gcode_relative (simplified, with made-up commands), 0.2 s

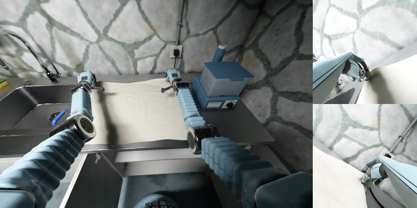R 802 -126 948, 44 3 -90, 90 6 44, 0, tips 17 82 123, 25 94 127, 6 93 127, -11 91 122, -28 94 106. L 800 402 948, 42 13 -90, -86 -27 -44, 0, tips 15 -81 126, 25 -91 128, 6 -93 127, -11 -90 122, -28 -93 106. Camera 115 -4 1400, 70 -4 -71, -5 -100 0

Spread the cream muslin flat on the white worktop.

T1 G91 G1 X6.6 Y0.1 Z-0.5 A0.0 B-0.5 C0.0 S15.2
T1 M100 (thumb) -0.1 -16.0 2.7
T1 M100 (index) 1.0 18.2 2.1
T1 M100 (middle) 0.0 14.3 1.2
T1 M100 (ring) 0.8 12.4 0.2
T1 M100 (little) -2.0 16.4 0.2
T2 G91 G1 X3.6 Y-0.3 Z0.3 A0.0 B0.0 C0.0 S13.6
T2 M100 (thumb) 0.1 12.9 2.0
T2 M100 (index) 1.2 -19.3 1.0
T2 M100 (middle) 0.0 -13.3 1.0
T2 M100 (ring) 0.0 -15.6 0.0
T2 M100 (little) 0.8 -15.6 0.0
